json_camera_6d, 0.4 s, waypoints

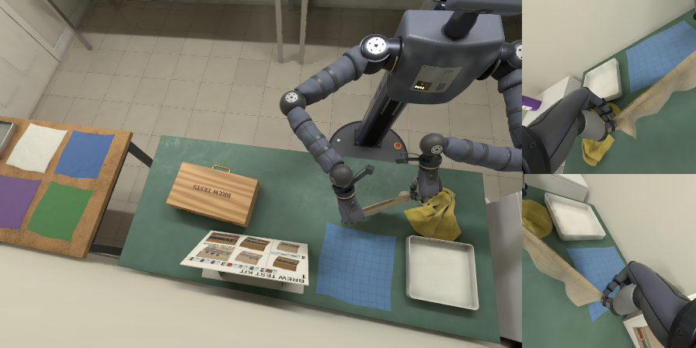R 331 153 986, 10 35 93, 43 83 -36, 0, tips 15 37 124, 17 51 125, 7 45 62, -10 43 56, -22 42 51. L 568 73 991, 10 35 93, -16 -92 36, 0, tips 16 -40 123, 21 -55 125, 4 -55 125, -13 -50 121, -27 -52 109. Base. Camera 1960, -10 -35 -93
{"right": {"position": [0.331, 0.153, 0.986], "rotation": [0.899, -0.433, 0.067, 0.427, 0.831, -0.357], "gripper": 0.000, "thumb": [0.015, 0.037, 0.124], "index": [0.017, 0.051, 0.125], "middle": [0.007, 0.045, 0.062], "ring": [-0.010, 0.043, 0.056], "little": [-0.022, 0.042, 0.051]}, "left": {"position": [0.568, 0.073, 0.991], "rotation": [-0.982, 0.186, 0.032, -0.162, -0.918, 0.362], "gripper": 0.000, "thumb": [0.016, -0.040, 0.123], "index": [0.021, -0.055, 0.125], "middle": [0.004, -0.055, 0.125], "ring": [-0.013, -0.050, 0.121], "little": [-0.027, -0.052, 0.109]}, "base": [0.000, 0.000, 0.000]}

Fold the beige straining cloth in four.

{"right": {"position": [0.330, 0.153, 0.986], "rotation": [0.900, -0.430, 0.067, 0.424, 0.832, -0.359], "gripper": 0.000, "thumb": [0.016, 0.046, 0.121], "index": [0.018, 0.043, 0.122], "middle": [0.007, 0.045, 0.062], "ring": [-0.010, 0.043, 0.056], "little": [-0.022, 0.042, 0.051]}, "left": {"position": [0.568, 0.073, 0.991], "rotation": [-0.982, 0.185, 0.033, -0.161, -0.918, 0.362], "gripper": 0.000, "thumb": [0.016, -0.045, 0.121], "index": [0.021, -0.050, 0.124], "middle": [0.004, -0.054, 0.124], "ring": [-0.013, -0.050, 0.121], "little": [-0.027, -0.052, 0.109]}, "base": [0.000, 0.000, 0.000]}
